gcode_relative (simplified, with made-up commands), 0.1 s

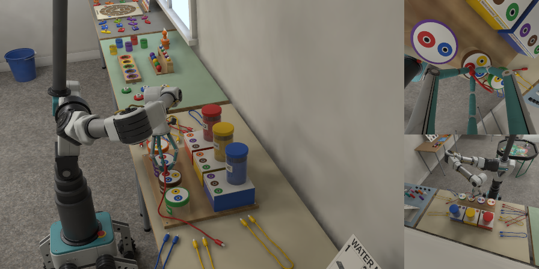R 394 -259 130, 1 -26 -96, 7 -96 26, 17, tips 0 -13 197, 13 10 198, -12 10 198. Base. Camera 164 -1726 1224, 22 81 -54, 96 -28 -3

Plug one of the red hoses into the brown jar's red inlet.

G91 G1 X0.4 Y-0.7 Z2.3 A2.2 B0.2 C0.0 S21.6
M100 (index) -0.9 -0.4 0.0
